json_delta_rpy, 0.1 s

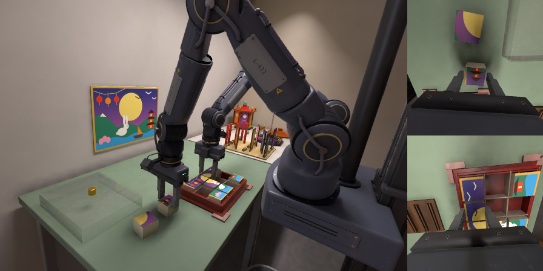R 400 92 49, 0 0 -100, -100 -6 0, 45. L 392 316 41, 0 0 -100, 100 -5 0, 53. Base. Camera 27 704 404, 53 -80 -27, -81 -58 10

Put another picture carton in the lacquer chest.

{"right": {"grip": 0.49}, "left": {"position": {"x": 0.3, "y": 0.0, "z": -0.1}, "grip": 0.46}}
